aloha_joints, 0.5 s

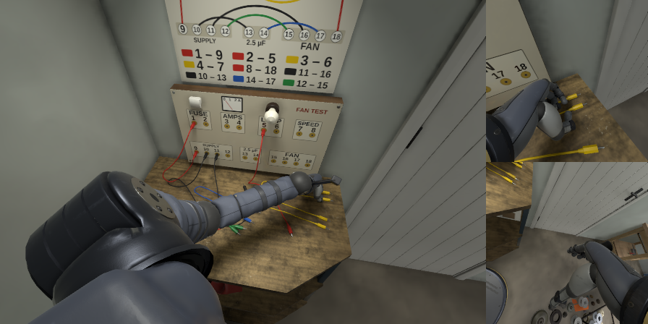R joints -9 4 -6 139 0 -100 1, 361 -193 160, -14 -6 -99, 98 10 -14, 96, tips 15 -12 123, 21 106 124, 4 106 125, -13 107 122, -28 104 102. L joints 22 22 -24 74 10 -46 66, 650 235 43, 26 -39 -88, -83 -56 0, 7, tips 18 -31 106, 18 -62 108, 6 -43 74, -10 -40 66, -21 -39 60. Torso joints 816. Base. Head 49 46. Camera 103 61 728, 46 53 -72, 76 -65 0
[0.388, 0.376, -0.423, 1.299, 0.182, -0.795, 1.159, 0.07, 0.018, -0.031, 0.106, 0.018, -0.062, 0.108, 0.006, -0.043, 0.074, -0.010, -0.040, 0.066, -0.021, -0.039, 0.060, -0.163, 0.067, -0.107, 2.426, 0.000, -1.753, 0.010, 1.00, 0.015, -0.012, 0.123, 0.021, 0.106, 0.124, 0.004, 0.106, 0.125, -0.013, 0.107, 0.122, -0.028, 0.104, 0.102, 0.816, 0.000, 0.000, 0.000, 0.860, 0.799]

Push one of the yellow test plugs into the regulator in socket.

[0.386, 0.367, -0.421, 1.278, 0.170, -0.775, 1.164, 0.07, 0.017, -0.031, 0.106, 0.017, -0.063, 0.107, 0.006, -0.043, 0.074, -0.010, -0.040, 0.065, -0.021, -0.039, 0.059, -0.163, 0.067, -0.107, 2.425, 0.000, -1.754, 0.010, 1.00, 0.015, -0.012, 0.123, 0.021, 0.106, 0.124, 0.004, 0.106, 0.125, -0.013, 0.107, 0.122, -0.028, 0.104, 0.102, 0.816, 0.000, 0.000, 0.000, 0.857, 0.798]
